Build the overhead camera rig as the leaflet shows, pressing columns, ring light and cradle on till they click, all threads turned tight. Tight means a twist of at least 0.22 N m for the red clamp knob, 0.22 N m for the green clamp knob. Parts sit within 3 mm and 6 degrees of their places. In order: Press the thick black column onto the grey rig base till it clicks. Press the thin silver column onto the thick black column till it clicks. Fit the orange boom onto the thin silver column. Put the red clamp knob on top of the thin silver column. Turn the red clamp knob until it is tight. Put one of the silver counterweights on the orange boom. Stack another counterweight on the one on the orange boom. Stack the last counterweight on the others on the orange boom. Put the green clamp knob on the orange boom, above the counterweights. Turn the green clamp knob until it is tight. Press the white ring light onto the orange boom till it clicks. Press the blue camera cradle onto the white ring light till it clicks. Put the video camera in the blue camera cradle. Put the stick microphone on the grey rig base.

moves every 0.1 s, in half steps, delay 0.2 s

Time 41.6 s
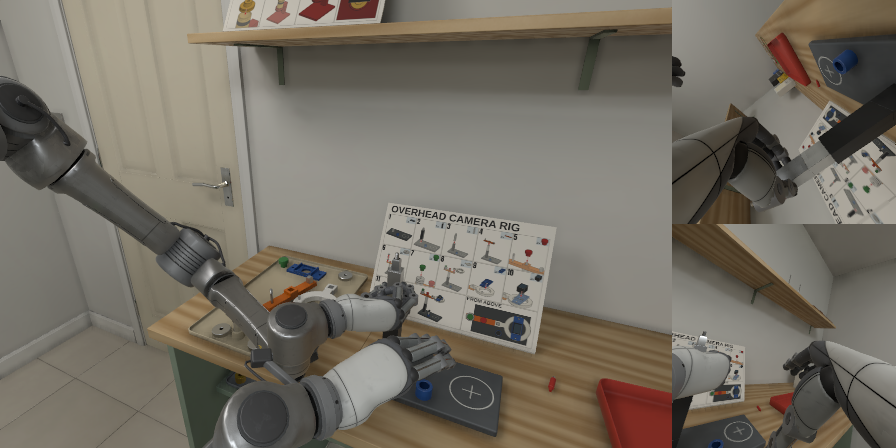C523 R523599354548566557576436511104t509490633i525612635m506613635r489613631e417595263 L528601408542499591409501542019t515468634i524433635m505433635r489454560e420593430

Lt509445466
Lt509445466
Lt509445466
Lt509445466
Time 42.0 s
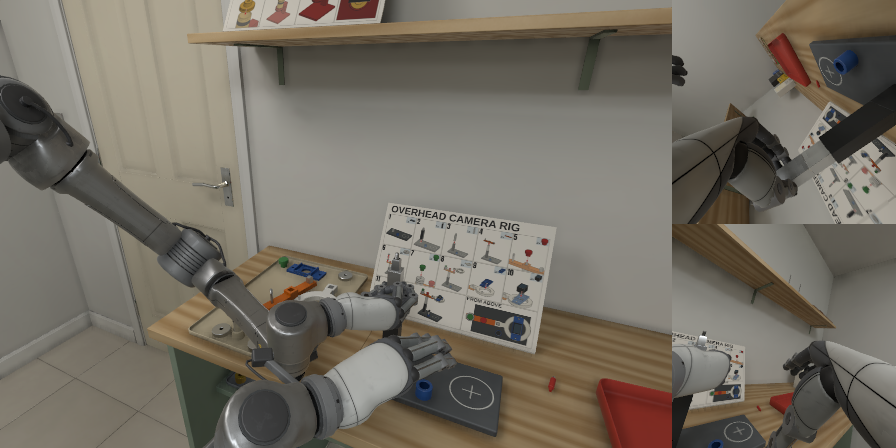C523 R523599354548566557576436511104t509490633i525612635m506613635r489613631e417595263 L528600408542499591409501542020t515468634i524433635m506433636r489454560e420593430

Lt506455478i498523491m500523489
L496494499t502483496i500508498m500508497
L496496499t500501500i499500500m499500500
L496498499i499499500m499500500
Lt500500499m500500499
L498500499t500500499i500500499m500500499
Lt500502499i500498499m500498499
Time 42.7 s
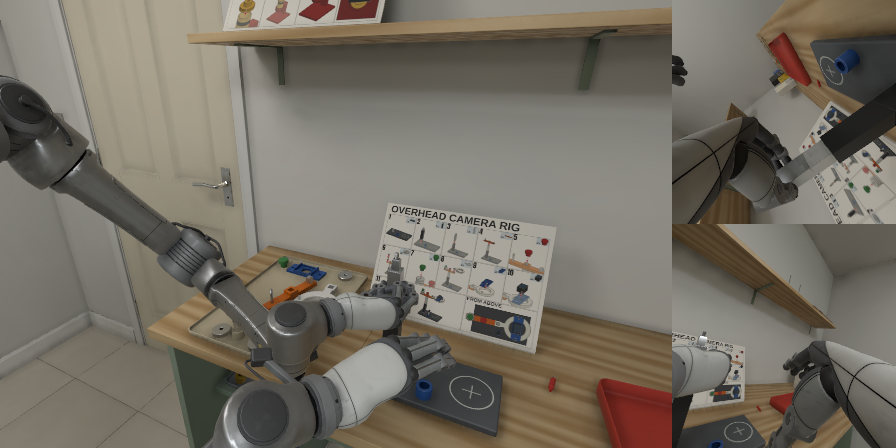C523 R523599354548566557576436511104t509490633i525612635m506613635r489613631e417595263 L528600408542499591409501542024t515471634i524431636m506430636r489454560e420593430

Lt499506500i500493500m500494500r500501503
L496500494t499508500i501489500m501490500r500502506
L487500476t499505500i501492500m501493500r500502508
L475498462498500499500t500501500i501497500m501497500r500502507
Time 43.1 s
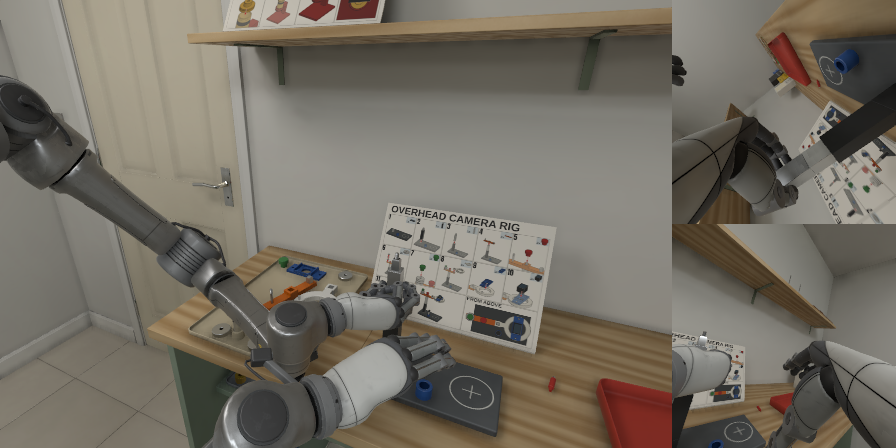C523 R523599354548566557576436511104t509490633i525612635m506613635r489613631e417595263 L527600408542499591409501542039t514477634i524422635m506423635r489456564e420593430

L455498465488492498500i501501500r500501505
L438500483476484496500i501501500r500500503e474522476
L428502530461476491500e459524496
L425502576451470489500t500501500i500499500m500499500e444526515
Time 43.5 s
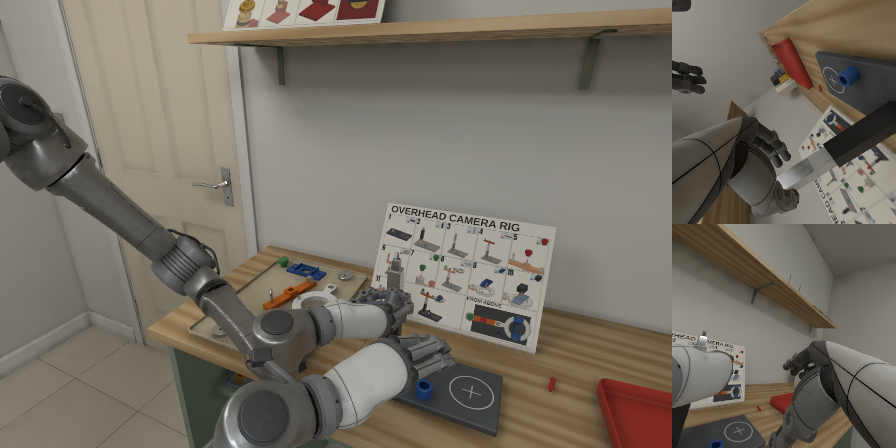C523 R523599354548566557576436511104t509490633i525612635m506613635r489613631e417595263 L517601403536510593407508535039t514477634i526422635m507422635r489457571e416597425

L426504604444466489500e437526523
L429506609444464489500e436520525
L432508610447464488500
L434508612447464488500t500501500i500499500m500499500
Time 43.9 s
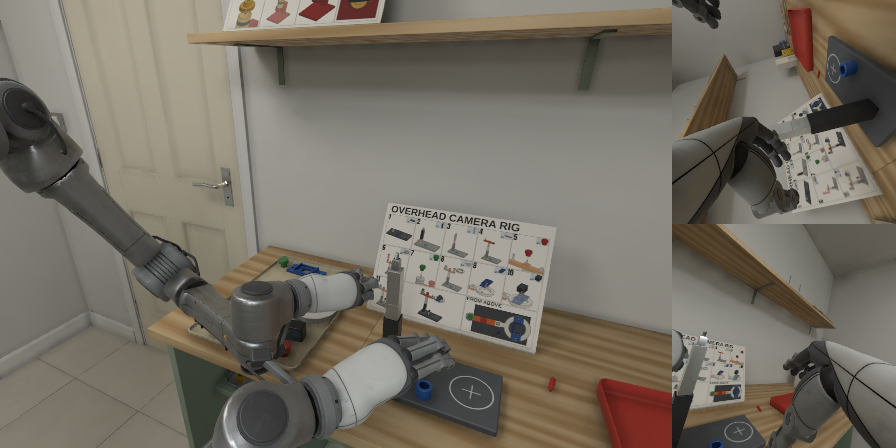C523 R523599354548566557576436511104t509490633i525612635m506613635r489613631e417595263 L503604421518541589403523509041t514478634i525421635m507421635r489456571e402602430

L435512613446464490500
L435514613446466490500m500499500
L437518616447466488500e442508520
L437520616447466488500t500501500i500499500m500499500e446504522
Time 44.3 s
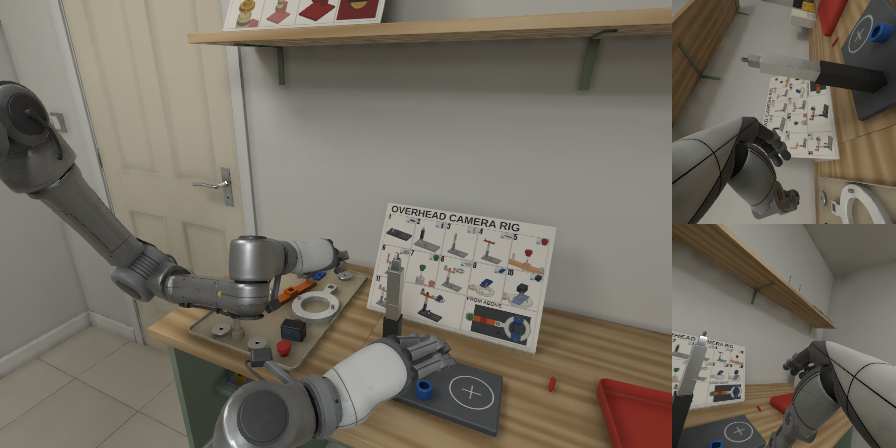C523 R523599354548566557576436511104t509490633i525612635m506613635r489613631e417595263 L487609447501577564408526470043t514478634i525420635m507420635r489456571e388606434

L439526614449466489500e452502517
L441532611451468489500
L447534598455472491500
L454536584461474491500
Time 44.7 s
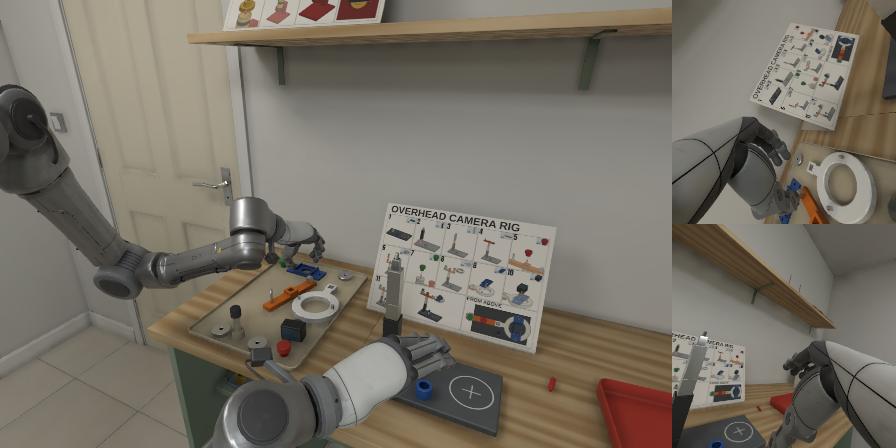C523 R523599354548566557576436511104t509490633i525612635m506613635r489613631e417595263 L474616470497595530421516441044t514479634i525419635m507419636r489456571e376606438

L463540565468478493500
L470542549474482495500
L481540531480486495500
L489540519484490497500
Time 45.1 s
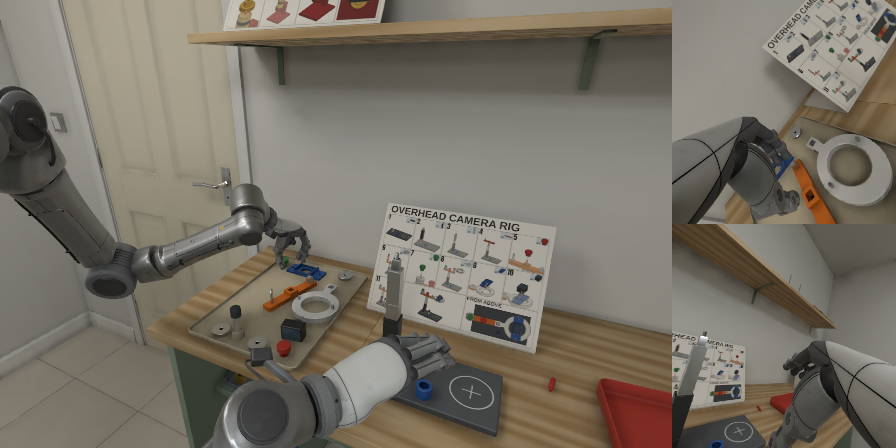C523 R523599354548566557576436511104t509490633i525612635m506613635r489613631e417595263 L468624481498600508430504429044t514479634i525419635m507419636r489456571e371607438

L493534508491494497500
L495526502
L498514499
L499504497
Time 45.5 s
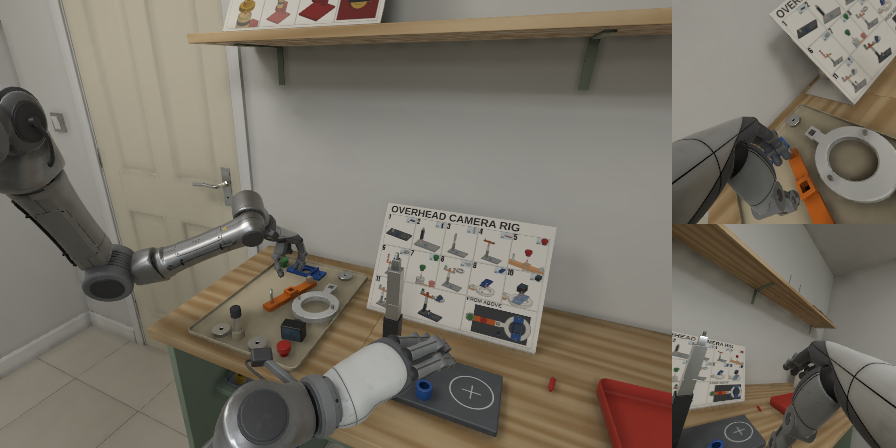C523 R523599354548566557576436511104t509490633i525612635m506613635r489613631e417595263 L466633484500600500434500425044t514479634i525419635m507419636r489456571e370607437

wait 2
L498498499
hold
L498500499
L499516497
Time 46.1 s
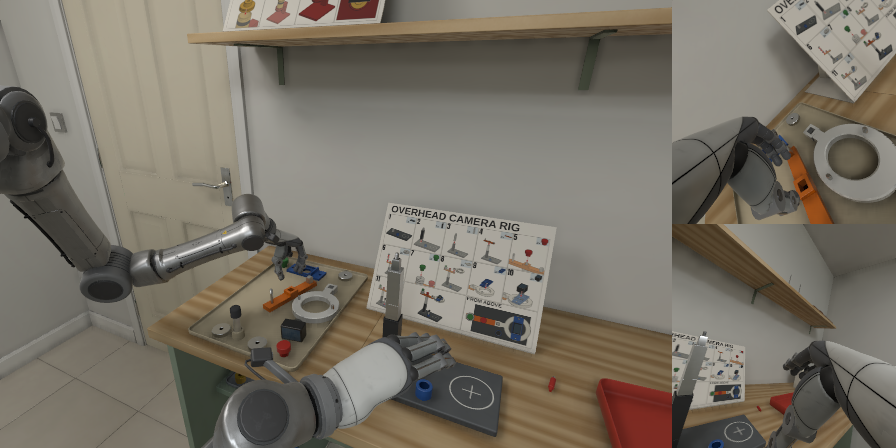C523 R523599354548566557576436511104t509490633i525612635m506613635r489613631e417595263 L466633484500600500434500425044t514479634i525419635m507419636r489456571e370607436

L499534497
L497548497
L498550499
L498542499
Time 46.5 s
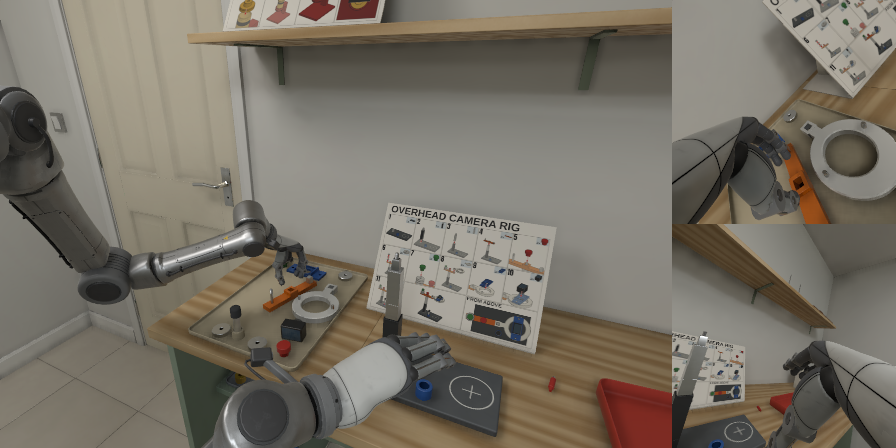C523 R523599354548566557576436511104t509490633i525612635m506613635r489613631e417595263 L467640484500600500434500425044t514479634i525419635m507419636r489456571e369608434

L499528497
L497514497
hold
hold
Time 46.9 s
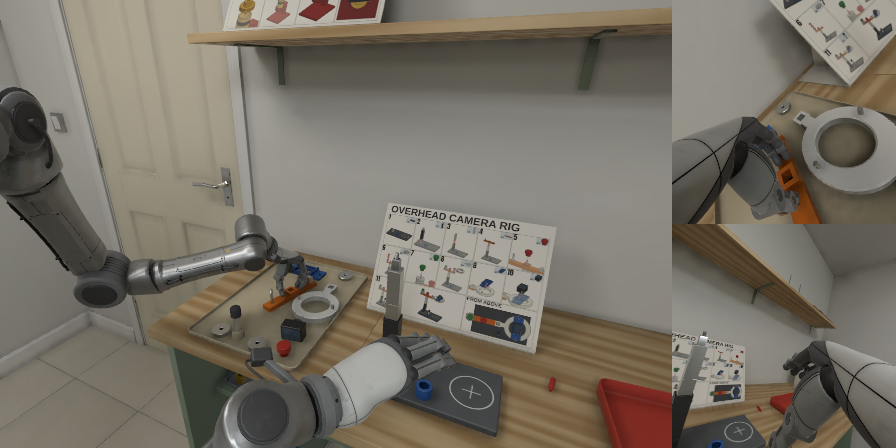C523 R523599354548566557576436511104t509490633i525612635m506613635r489613631e417595263 L467647484500600500434501425044t514479634i525419635m507419635r489456571e368609433

Lt500499500i500501500m500502500
Lt501496500i500505500m500505500
hold
Lm500505500
Lt501497500i500505500m500505500
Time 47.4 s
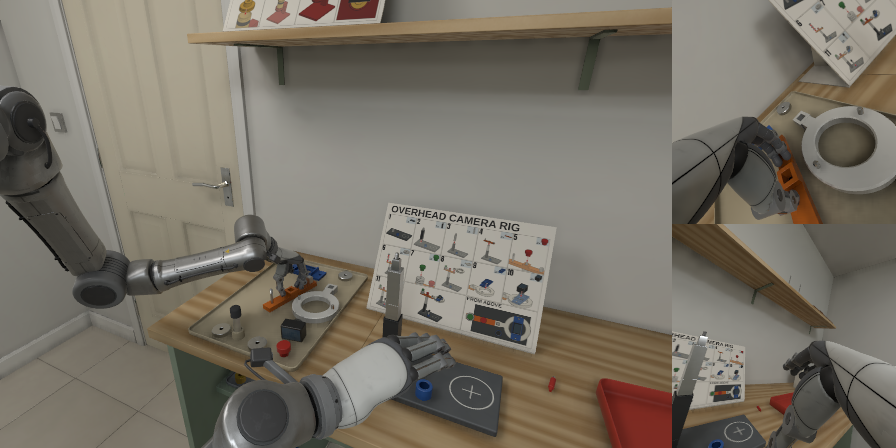C523 R523599354548566557576436511104t509490633i525612635m506613635r489613631e417595263 L467647484500600500434501425039t514477634i526421635m507423635r489456571e368609433

Lt500497500i500505500m500505500
Lt501496500i500505500m500505500
Li500505500m500505500
Lt501496500i500505500m500500499
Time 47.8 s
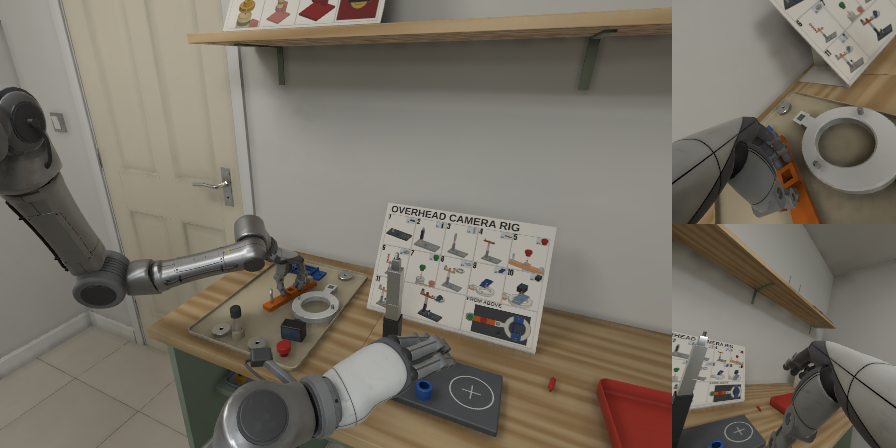C523 R523599354548566557576436511104t509490633i525612635m506613635r489613631e417595263 L467647484500600500434501425033t514475634i526425636m507428635r489456571e368609433

Lt501496500i500505500
Li500506500m500499500
Lt500501500i500507499
Lt500493499i499505499m500503500
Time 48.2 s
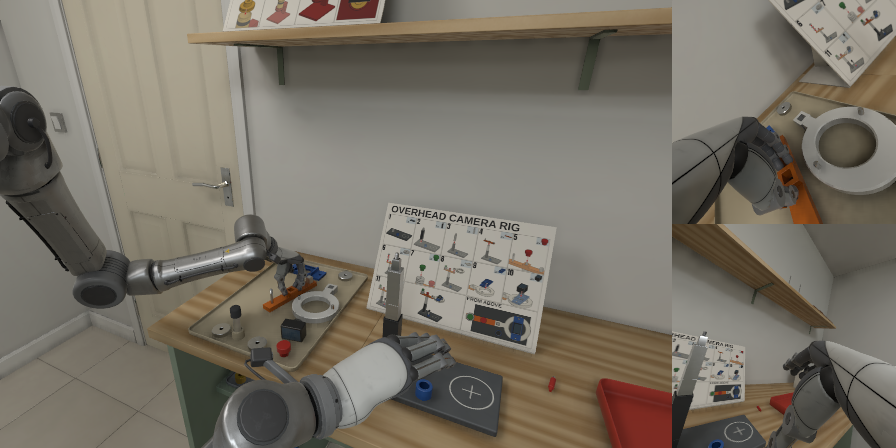C523 R523599354548566557576436511104t509490633i525612635m506613635r489613631e417595263 L467647484501600501434501425029t515473634i526429636m507428635r489456571e368609433

Lt502480494i498510496m500509496r500500498
Lt504467488i497516494m499514494r500500497
Lt504466487i497518494m499514494r500500497
Lt503467487i497519494m499515494r500500497
Lt503467488r500500497
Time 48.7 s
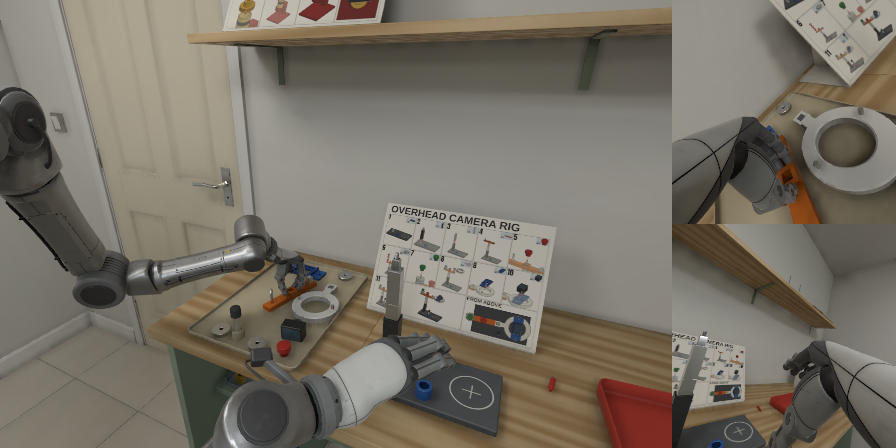C523 R523599354548566557576436511104t509490633i525612635m506613635r489613631e417595263 L467647484501600501434501425024t515470633i525430635m507430634r489456568e368609433

Lt503467488r500500497
Lt503467488r500499497
Lt503467487r500499497
L499498497t503467487r500499497e502498507
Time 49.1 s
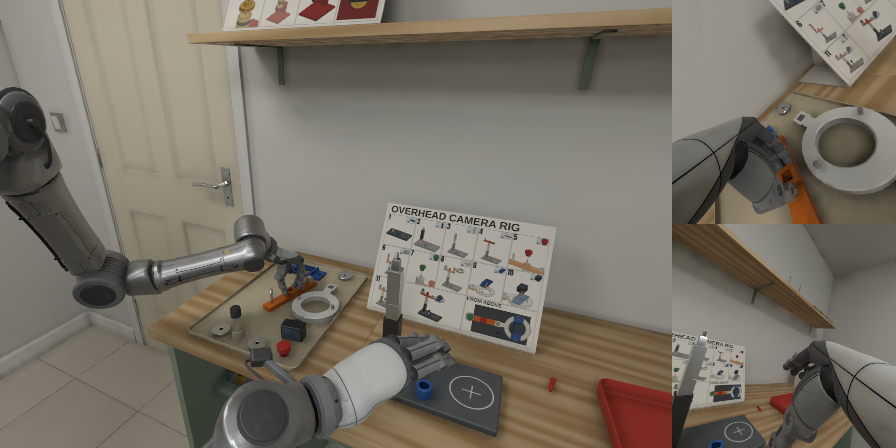C523 R523599354548566557576436511104t509490633i525612635m506613635r489613631e417595263 L467647484501600501433501425024t515470634i525430635m507430635r489456565e368609433

L499478497t503467487r500499497
L501452492501504498500t503467487
L514430473503514491500t503467487r500499499
L523422451505524485500t503467487r500499499
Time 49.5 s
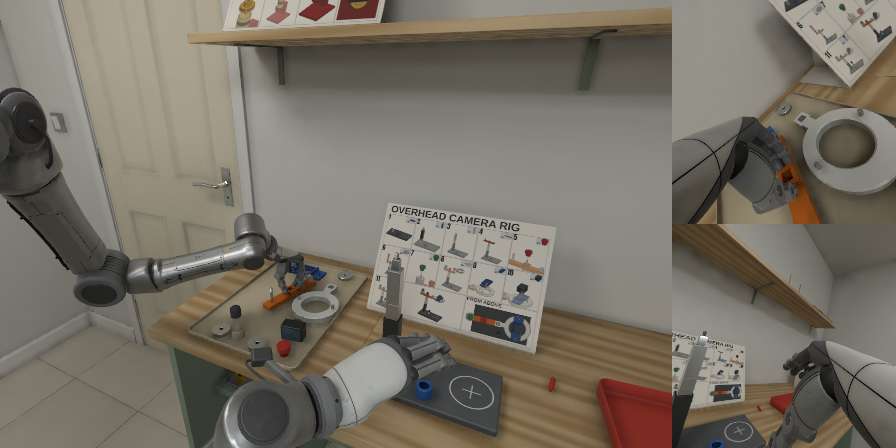C523 R523599354548566557576436511104t509490633i525612635m506613635r489613631e417595263 L467641483502600501432502427024t515470634i525430636m507430635r489455561e368608434

L531422441509528480500t502467487
L535428440512528477500t502467487
L537434441512530477500t502467487
L539434442514530479500t502467487
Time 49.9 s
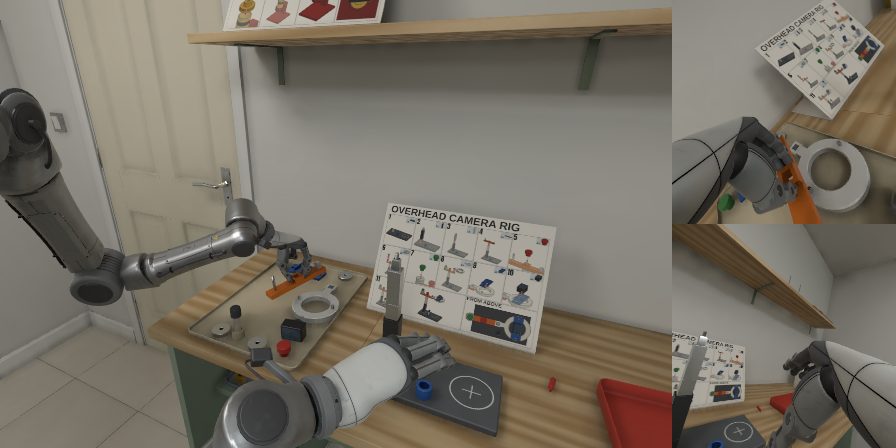C523 R523599354548566557576436511104t509490633i525612635m506613635r489613631e417595263 L475625471518598507420518443024t515470634i525430636m507430635r489454560e365608434

L542430440514530479500t502467487
L547428438515530482500t502467487
L549426437515532486500t502467487
L552424435514532490500t502467487e546482539
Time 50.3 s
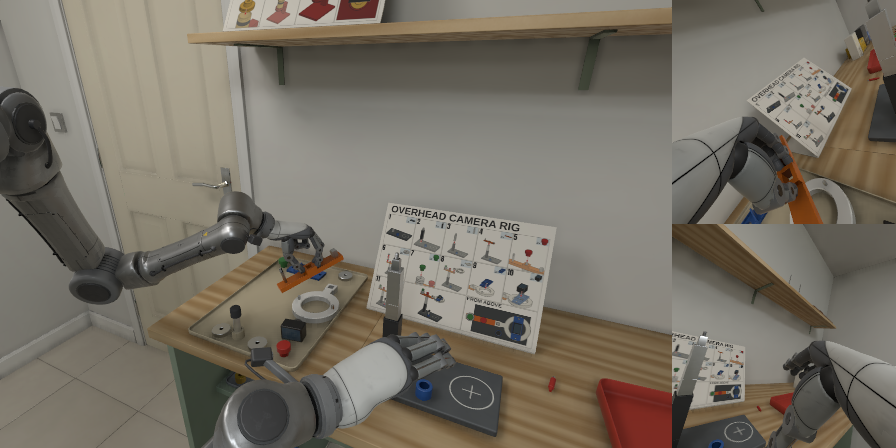C523 R523599354548566557576436511104t509490633i525612635m506613635r489613631e417595263 L486611458532594512413534465024t515470634i525430636m507430635r489454560e367608436

L554422434512532496500t502467487
L556424435511532504500t502467487
L558426436509532510500t502467487
L559426434507532515500t501467487
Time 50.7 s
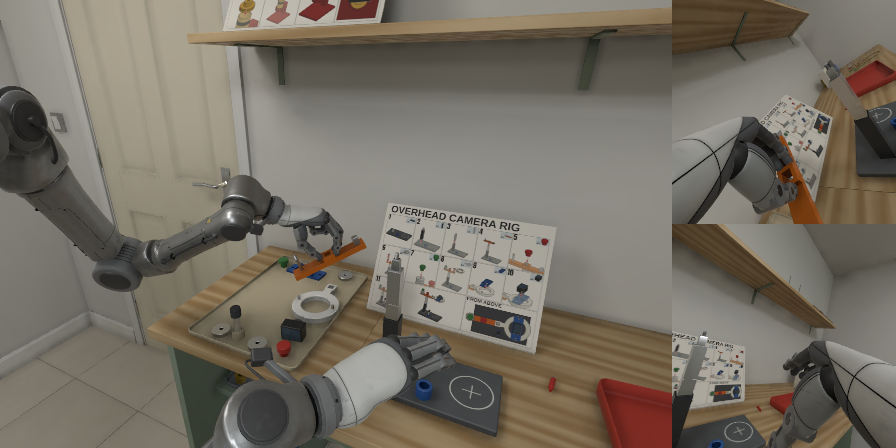C523 R523599354548566557576436511104t509490633i525612635m506613635r489613631e417595263 L497597446536592513408538487024t515470634i525430636m507430635r489454560e380603445

L558428436504532520500t501467487
L560430438501530522500t501467487
L559434440498530525500t501467487
L557440439497530527500t501467487
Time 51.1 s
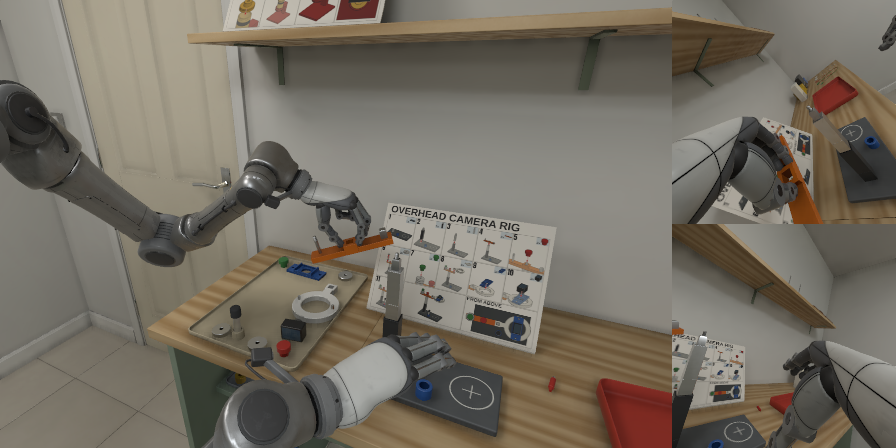C523 R523599354548566557576436511104t509490633i525612635m506613635r489613631e417595263 L510583433526596509404525510024t515470634i525430636m507430635r489454560e404590453

L554446441496528524500t501467487
L551452444495526521500t501467487
L544460447495522520500t501467487
L537470454495520513500t501467487i498519493
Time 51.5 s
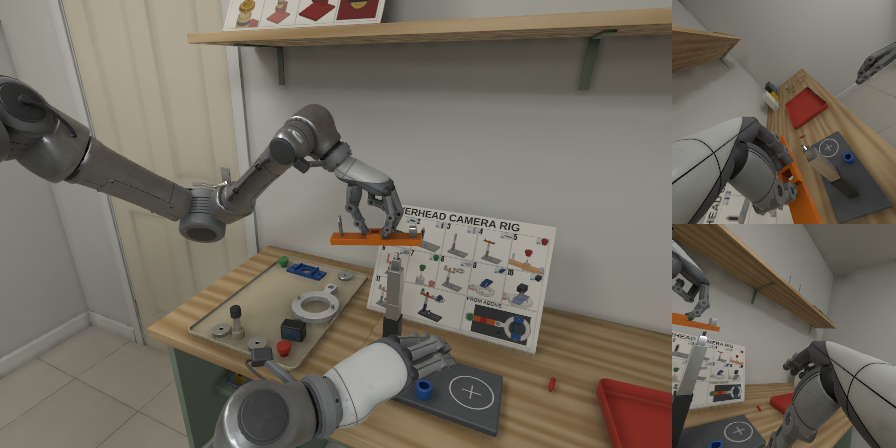C523 R523599354548566557576436511104t509490633i525612635m506613635r489613631e417595263 L523571419507600503405506532024t515470634i525430636m507430635r489454560e427575451

L528486461497516509500t501467487m499514494
L519502470498512506500t501467487
L508512484t500467487
L501516496t500467487
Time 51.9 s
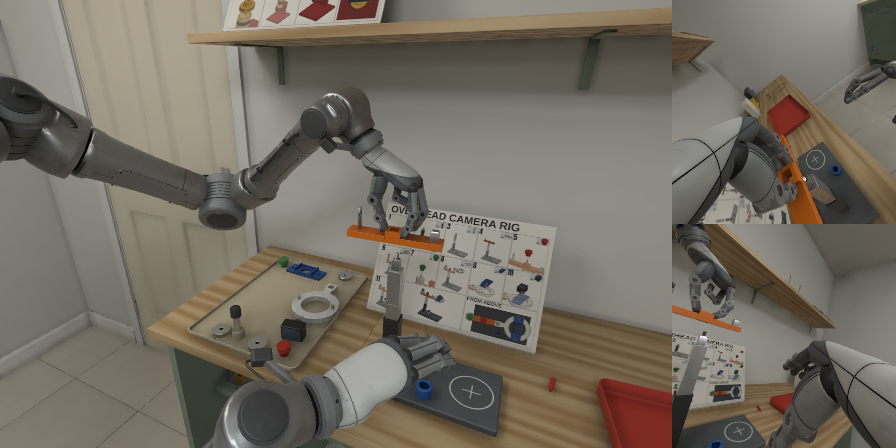C523 R523599354548566557576436511104t509490633i525612635m506613635r489613631e417595263 L529570411500600501409499542024t515470634i526430636m506430635r489454560e437567446

L498512499t500467487
Lt500467487
L497498497t500467487
Lt500467487
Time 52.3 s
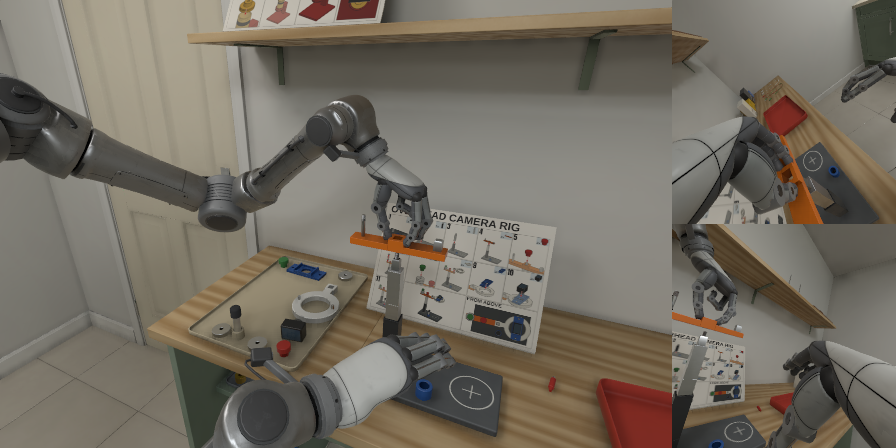C523 R523599354548566557576436511104t509490633i525612635m506613635r489613631e417595263 L529573411500600501409500542024t515470634i526430636m506430635r489454560e436569446

Lt500467487
Lt500467487
Lt500467487
Lt500467487
Lt500467487
L495496496t499467487
Lt499467487
Lt499467487
Lt499467487
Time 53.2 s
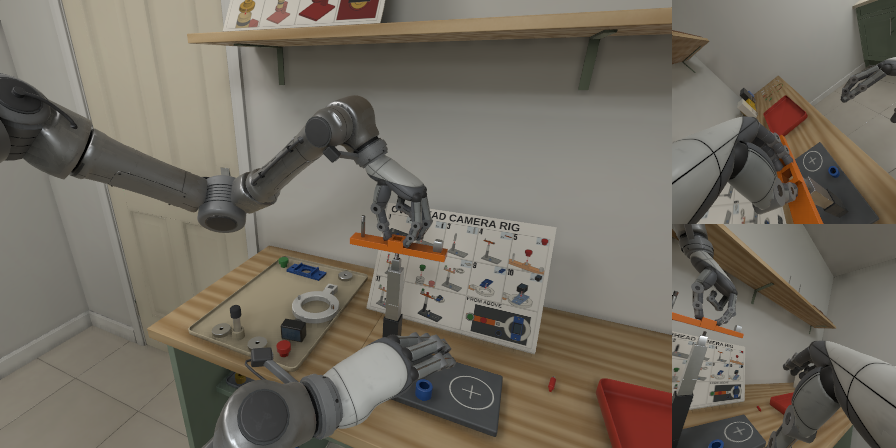C523 R523599354548566557576436511104t509490633i525612635m506613635r489613631e417595263 L529573411500600501409500542024t515470634i526430636m506430635r489454560e436569446

Lt499467487
L497500497500502500500t499467487
L497508497t499467487m500514495
L497516497501502498500t499467487
L497522497t499467487
L497520497t499467487i498518494
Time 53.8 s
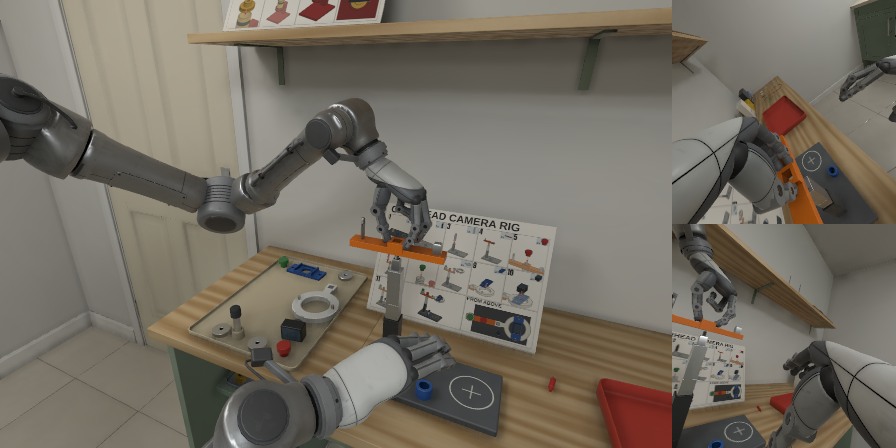C523 R523599354548566557576436511104t509490633i525612635m506613635r489613631e417595263 L529575411501600501410500543024t515470634i526430636m507430635r489454560e435570446

L497516497t499467487m499514494
L497508497t499467487
Lt499467487
L497498497t499467487
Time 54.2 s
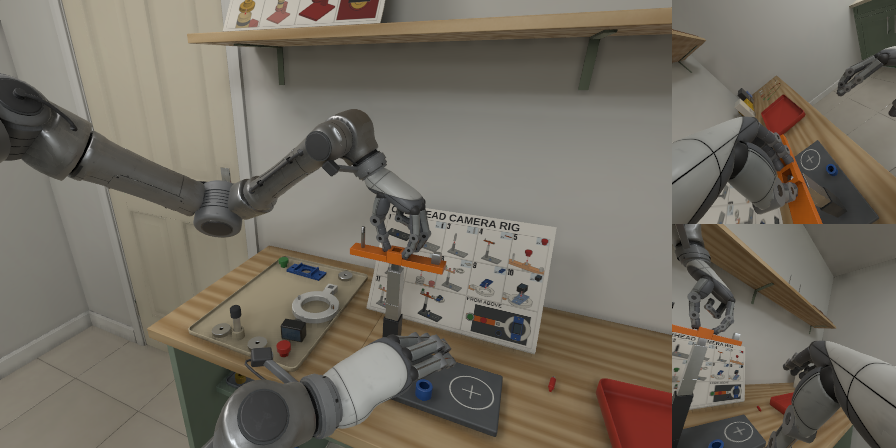C523 R523599354548566557576436511104t509490633i525612635m506613635r489613631e417595263 L529579411501600501410501543024t515470634i527430636m507430635r489454560e434572445

Lt499467487
Lt499467487
Lt498467487
Lt498467487
L496502499t498467487
L496512499500498500500t498467487
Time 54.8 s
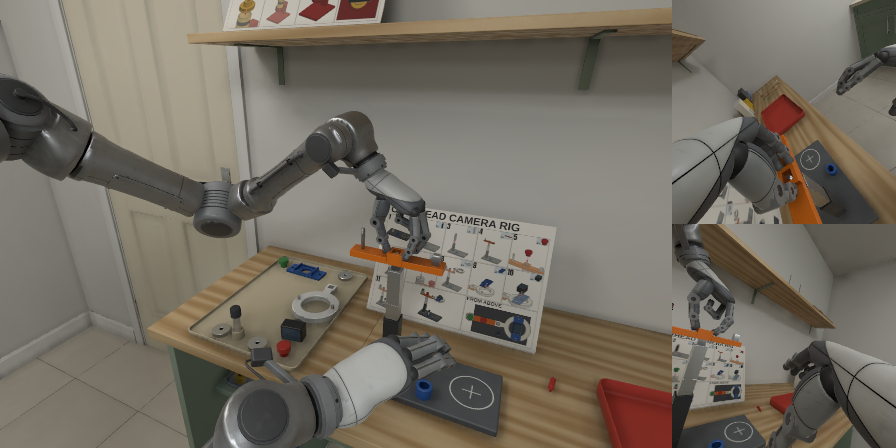C523 R523599354548566557576436511104t509490633i525612635m506613635r489613631e417595263 L529579411501600501410501543024t515470634i527430636m507430635r489454560e434572445

L497518497500496500500t498467487
L497514497t498467487
L497508497t498483495i498509497m500507497
Lt500499500i500500501m500501500
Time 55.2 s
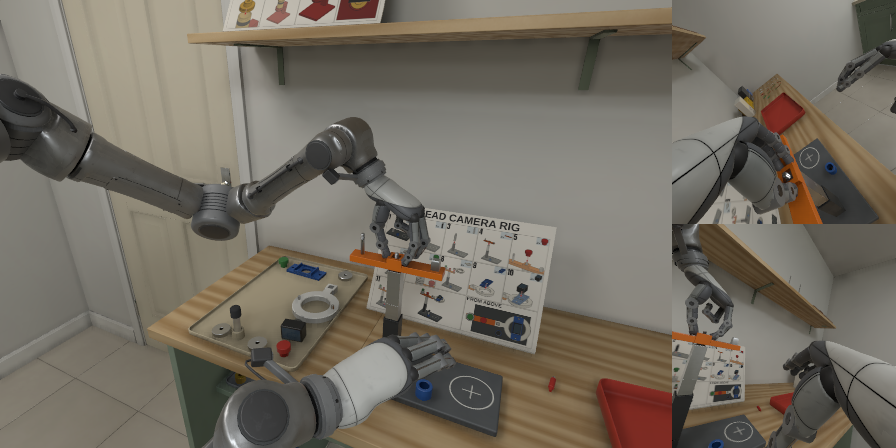C523 R523599354548566557576436511104t509490633i525612635m506613635r489613631e417595263 L529583411501600501409501542024t515470634i527430636m507430635r489454560e432574445

Lt500501500i500499500m500499500
hold
Lt500500499i500499500m500499500
Li500498500m500499500
Lt499504500i500494500m500495500r500500501
